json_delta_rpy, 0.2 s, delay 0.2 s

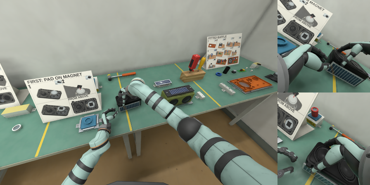R 583 127 71, -15 31 -94, 91 41 -1, 80, tips 12 -7 104, 18 86 105, 4 86 106. L 506 156 53, 78 -58 -23, -60 -80 0, 12, tips 13 -27 105, 17 -52 105, 3 -52 105. Base. Head 2 37. Camera 148 3 566, 71 2 -70, 3 -100 0

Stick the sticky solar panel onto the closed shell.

{"right": {"position": {"x": 1.3, "y": 0.4, "z": 0.6}, "rotation": {"roll": 0.0, "pitch": 0.1, "yaw": -1.4}, "grip": 0.81}, "left": {"position": {"x": 5.0, "y": 0.6, "z": -1.4}, "rotation": {"roll": -0.5, "pitch": -0.1, "yaw": 0.0}, "grip": 0.16}}
